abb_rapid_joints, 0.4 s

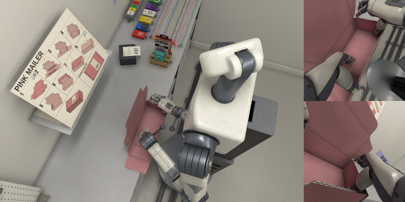R joints -24 21 -49 102 -84 -68 98, 309 -141 817, 53 -24 -82, 80 -18 57, 96, tips 11 -8 123, 21 102 125, 4 103 125, -13 103 122, -27 99 105. L joints -16 14 -29 113 17 -74 2, 260 58 799, -41 -2 -91, -77 54 33, 93, tips 16 5 124, 21 -102 125, 4 -102 125, -12 -105 121, -27 -101 104. Torso joints 842. Base. Camera 164 412 2122, 13 -40 -91, -94 -33 1
T_ROB_R: MoveAbsJ [-24.5,20.7,-49.0,101.8,-83.7,-68.0,98.4], vmax, fine, tool0;
T_ROB_R: g_MoveTo 95.5;
T_ROB_R: Set_thumb [11.1,-8.2,123.4];
T_ROB_R: Set_index [21.5,102.1,125.3];
T_ROB_R: Set_middle [3.6,102.7,125.4];
T_ROB_R: Set_ring [-12.7,103.2,121.8];
T_ROB_R: Set_little [-27.5,99.1,105.1];
T_ROB_L: MoveAbsJ [-16.2,13.8,-28.7,112.5,16.9,-74.4,1.8], vmax, fine, tool0;
T_ROB_L: g_MoveTo 92.6;
T_ROB_L: Set_thumb [15.5,5.4,123.7];
T_ROB_L: Set_index [20.9,-102.4,125.2];
T_ROB_L: Set_middle [4.3,-102.1,125.0];
T_ROB_L: Set_ring [-12.2,-104.6,121.1];
T_ROB_L: Set_little [-27.3,-100.8,104.2];
Set_torso [842.2];
Set_base [0.0,0.0,0.0];

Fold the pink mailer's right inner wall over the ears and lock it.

T_ROB_R: MoveAbsJ [-24.3,24.5,-46.6,106.8,-67.8,-59.8,90.4], vmax, fine, tool0;
T_ROB_R: g_MoveTo 79.0;
T_ROB_R: Set_thumb [4.1,-2.6,123.2];
T_ROB_R: Set_index [22.0,101.9,125.2];
T_ROB_R: Set_middle [3.6,103.2,125.5];
T_ROB_R: Set_ring [-12.8,103.5,121.7];
T_ROB_R: Set_little [-28.1,101.5,103.3];
T_ROB_L: MoveAbsJ [-15.3,13.6,-28.5,110.8,18.0,-75.6,1.5], vmax, fine, tool0;
T_ROB_L: g_MoveTo 91.3;
T_ROB_L: Set_thumb [12.3,3.9,123.8];
T_ROB_L: Set_index [21.0,-102.5,125.2];
T_ROB_L: Set_middle [4.4,-102.0,125.0];
T_ROB_L: Set_ring [-16.2,-104.5,122.3];
T_ROB_L: Set_little [-27.5,-102.2,103.4];
